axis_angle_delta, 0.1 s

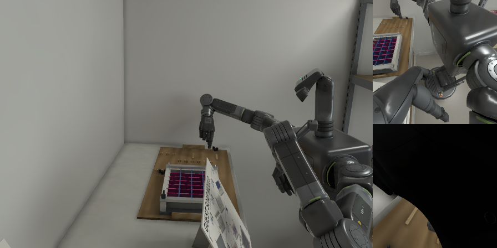R 273 -634 78, 0 0 -100, 17 98 0, 19, tips 15 23 124, 15 71 125, 7 44 67, -10 41 60, -21 40 54. L 192 198 202, -51 28 -81, 5 95 30, 96, tips 15 12 123, 21 -106 124, 4 -106 125, -13 -107 122, -28 -104 102. Base. Camera 730 1139 659, -18 -95 -25, -98 18 4

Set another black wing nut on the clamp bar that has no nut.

right position: 3.5 3.6 2.7; rotation: 0.03 0.02 -1.00 2.0; gripper: 0.4; thumb: 0.1 1.2 -0.3; index: 0.1 -1.3 -0.3; middle: 0.0 0.0 -0.2; ring: 0.0 0.0 -0.2; little: 0.0 0.1 -0.2
left position: 0.0 0.0 0.0
base: 0.0 0.0 0.0
